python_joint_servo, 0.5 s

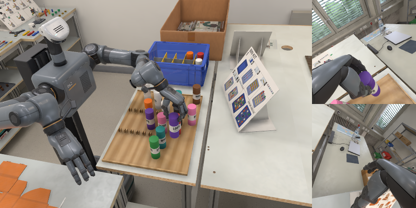R joints 77 119 -57 96 -86 78 -150, 482 -479 1228, -1 1 -100, 87 -49 -1, 96, tips 17 -13 122, 29 106 123, 6 107 125, -18 107 121. L joints 86 24 -56 79 52 -85 73, 674 -89 1142, 1 -18 -98, -100 -5 0, 36, tips 16 -19 124, 26 -72 125, 6 -71 125, -13 -41 58. Torso joints 649. Camera 957 -864 1895, -33 70 -63, 93 36 -8
right.servo_j([1.350, 2.069, -1.003, 1.674, -1.493, 1.366, -2.611])
right.gripper.move(0.096)
right.move_thumb(0.017, -0.013, 0.122)
right.move_index(0.029, 0.106, 0.123)
right.move_middle(0.006, 0.107, 0.125)
right.move_ring(-0.018, 0.107, 0.121)
left.servo_j([1.492, 0.422, -0.971, 1.381, 0.908, -1.488, 1.278])
left.gripper.move(0.036)
left.move_thumb(0.016, -0.019, 0.124)
left.move_index(0.026, -0.072, 0.125)
left.move_middle(0.006, -0.071, 0.125)
left.move_ring(-0.013, -0.041, 0.058)
torso.move(0.649)

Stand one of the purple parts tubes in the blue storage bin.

right.servo_j([1.350, 2.069, -1.001, 1.675, -1.493, 1.368, -2.611])
left.servo_j([1.341, 0.757, -0.822, 1.749, 0.961, -1.666, 1.354])
left.gripper.move(0.021)
left.move_thumb(0.019, -0.039, 0.119)
left.move_index(0.025, -0.061, 0.123)
left.move_middle(0.006, -0.061, 0.122)
left.move_ring(-0.013, -0.041, 0.057)
